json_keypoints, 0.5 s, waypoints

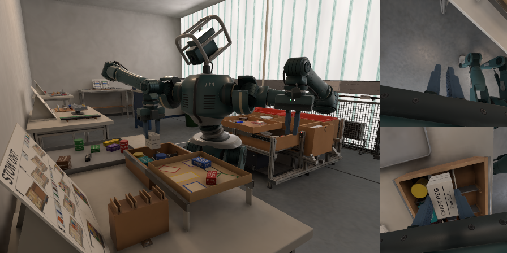R 356 -105 917, -1 0 -100, -88 48 1, 40. L 303 447 985, 0 0 -100, -10 -100 0, 12. Base. Camera 1141 525 1169, -85 -48 -21, -49 87 -1
{"right": {"points": [356.8, -104.7, 1036.7, 382.3, -119.0, 916.4, 329.2, -90.2, 916.9]}, "left": {"points": [302.0, 447.4, 1104.7, 300.9, 431.1, 984.7, 304.1, 463.3, 984.7]}, "base": [0.0, 0.0, 0.000]}

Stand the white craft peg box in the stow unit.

{"right": {"points": [357.5, -105.1, 972.1, 380.5, -117.8, 851.9, 332.5, -91.8, 852.4]}, "left": {"points": [302.3, 447.3, 1104.6, 301.1, 431.1, 984.7, 304.3, 463.2, 984.6]}, "base": [0.3, 0.0, 0.000]}
